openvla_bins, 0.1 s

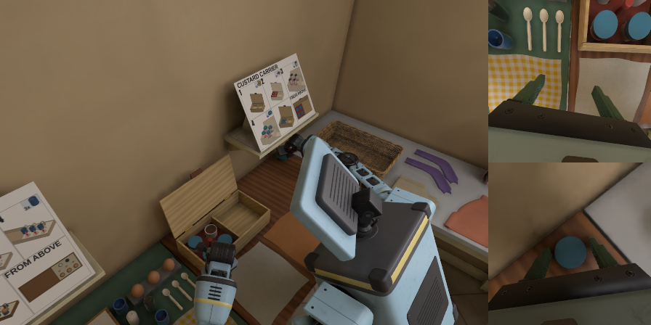R 220 -47 1778, -20 27 94, 93 -25 27, 73. L -92 401 1059, -13 63 76, 79 -40 47, 91. Base. Camera 1141, 0 -76 -65

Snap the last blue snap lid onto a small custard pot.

128 129 129 128 128 128 169 128 128 128 128 128 128 210 128 128 128
